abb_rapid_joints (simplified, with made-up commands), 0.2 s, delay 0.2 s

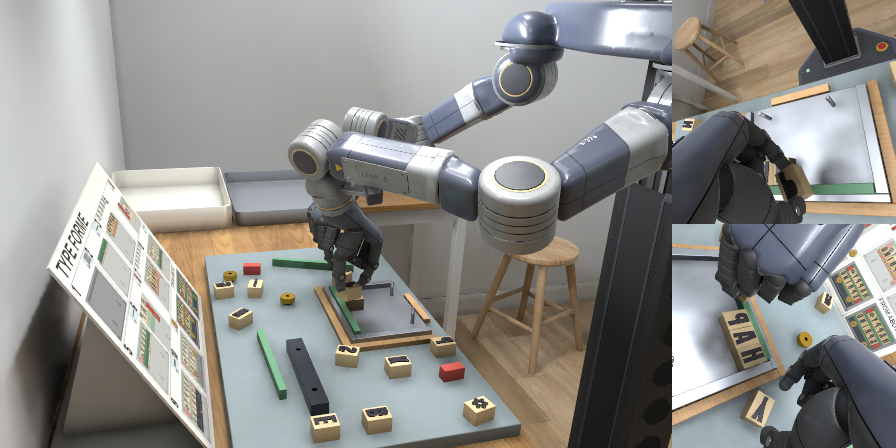R joints 50 57 -83 103 54 -74 10, 470 -130 79, -11 -8 -99, 79 60 -14, 23, tips 15 20 124, 16 74 125, 6 43 74, -10 40 66, -21 39 60. L joints 6 73 -75 56 91 -98 -105, 491 9 88, 21 9 -97, 88 42 22, 16, tips 15 -25 124, 15 -68 125, 6 -45 63, -10 -43 55, -22 -42 51. Torso joints 587. Base. Camera 756 858 518, -25 -90 -35, -97 26 3
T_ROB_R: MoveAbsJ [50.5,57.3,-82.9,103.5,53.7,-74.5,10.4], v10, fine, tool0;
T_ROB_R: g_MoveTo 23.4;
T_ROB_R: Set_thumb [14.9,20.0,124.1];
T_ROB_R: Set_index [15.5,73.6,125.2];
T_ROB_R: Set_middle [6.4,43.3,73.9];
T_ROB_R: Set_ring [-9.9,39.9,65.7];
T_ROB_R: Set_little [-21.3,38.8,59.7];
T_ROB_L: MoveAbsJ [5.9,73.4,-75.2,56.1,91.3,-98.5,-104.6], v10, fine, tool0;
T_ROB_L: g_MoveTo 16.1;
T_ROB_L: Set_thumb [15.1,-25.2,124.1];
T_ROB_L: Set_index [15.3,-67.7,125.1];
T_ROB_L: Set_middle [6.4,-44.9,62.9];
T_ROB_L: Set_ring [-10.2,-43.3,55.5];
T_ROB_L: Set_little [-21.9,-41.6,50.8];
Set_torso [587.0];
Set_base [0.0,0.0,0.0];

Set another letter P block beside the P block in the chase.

T_ROB_R: g_MoveTo 23.6;
T_ROB_R: Set_thumb [15.0,19.8,124.1];
T_ROB_R: Set_middle [6.4,43.3,74.0];
T_ROB_R: Set_ring [-10.0,39.9,65.8];
T_ROB_R: Set_little [-20.6,38.9,59.1];
T_ROB_L: MoveAbsJ [3.4,73.4,-77.9,58.4,88.6,-104.2,-123.3], v60, fine, tool0;
T_ROB_L: g_MoveTo 1.1;
T_ROB_L: Set_thumb [16.1,-37.2,121.1];
T_ROB_L: Set_index [17.2,-56.5,122.5];
T_ROB_L: Set_middle [6.5,-44.7,63.1];
T_ROB_L: Set_ring [-10.3,-43.6,55.3];
T_ROB_L: Set_little [-21.4,-41.6,50.8];
Set_base [-0.2,-0.3,0.0];
